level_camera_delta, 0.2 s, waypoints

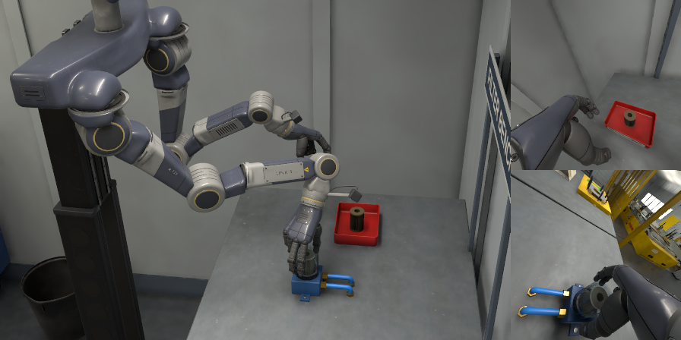R 72 1076 1329, 0 100 0, -54 0 -84, 80, tips 14 -1 124, 24 95 125, 6 94 126, -10 41 64, -22 39 58. L 116 978 1618, 22 93 -29, -78 0 -62, 65, tips 15 -7 125, 24 -86 126, 6 -87 126, -10 -41 65, -22 -39 60. Base. Camera 2014, -3 52 85, 100 5 0

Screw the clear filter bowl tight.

R499499501500472500501t500500500i500500500m500500500r500500501l500500501 L500500500500500500501t500500500i500500500m500500500r500500500l500500500 B500500500
